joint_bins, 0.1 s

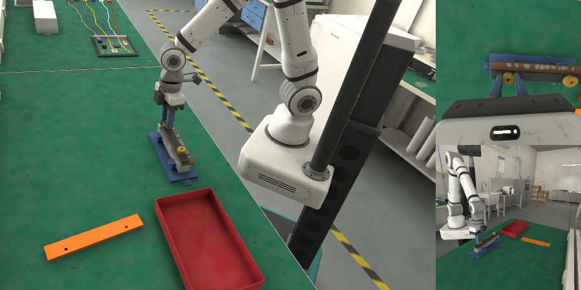R joints -36 19 122 1 39 -23, 409 253 82, 0 1 -100, -85 52 0, 24. Torso joints 411. Base. Camera -50 1059 689, 26 -77 -59, -89 -42 15

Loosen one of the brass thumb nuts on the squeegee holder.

128 128 128 129 128 84 0 128 128 128 128
